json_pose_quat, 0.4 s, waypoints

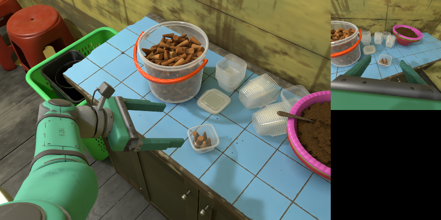R 204 657 158, 37 76 -53, 90 -43 1, 109. Camera 537 349 793, -46 42 -79, 73 68 -7
{"arm": {"position": [0.204, 0.657, 0.158], "rotation": [0.256, -0.739, -0.468, -0.411], "gripper": 0.109}}

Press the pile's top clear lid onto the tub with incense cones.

{"done": true}
